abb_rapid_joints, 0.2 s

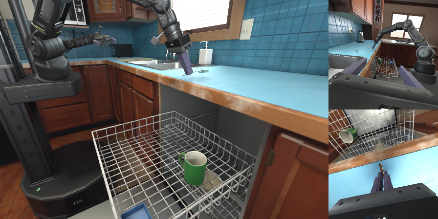R joints 47 26 11 73 -8 45 144, 565 -605 943, 45 -8 -89, 7 100 -5, 7. L joints 91 70 103 127 -13 54 102, 384 79 1077, 3 -98 -17, -99 -1 -14, 110. Torso joints 504. Camera 142 -1099 1031, 48 79 -38, 85 -52 -1
T_ROB_R: MoveAbsJ [47.3,25.7,11.3,73.3,-8.1,45.4,143.8], vmax, fine, tool0;
T_ROB_R: g_MoveTo 6.7;
T_ROB_L: MoveAbsJ [90.7,70.4,103.1,127.3,-12.7,54.4,102.4], vmax, fine, tool0;
T_ROB_L: g_MoveTo 110.0;
Set_torso [504.1];

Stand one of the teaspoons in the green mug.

T_ROB_R: MoveAbsJ [47.6,19.2,11.3,78.3,-10.0,41.3,138.2], vmax, fine, tool0;
T_ROB_R: g_MoveTo 0.4;
